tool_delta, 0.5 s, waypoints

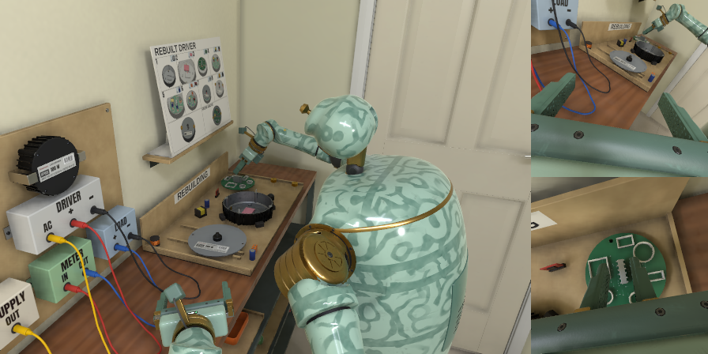R -90 596 1427, -55 82 18, 32 1 95, 28. L -125 530 619, -16 19 97, 98 -10 18, 110. Base. Camera 677, 1 40 92, 100 -3 0

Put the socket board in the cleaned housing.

R481501528500500500500 L500500500 B500500500
